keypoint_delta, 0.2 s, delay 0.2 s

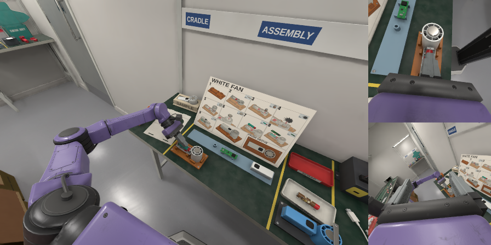R 276 115 54, -58 7 81, 77 36 53, 94. L 2 570 407, 60 66 -44, -61 2 -79, 0. Base. Camera 1543, 0 71 70, 100 0 0

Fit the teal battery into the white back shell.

R499499502500501501500501500 L538468497497501497502501504 B500500500
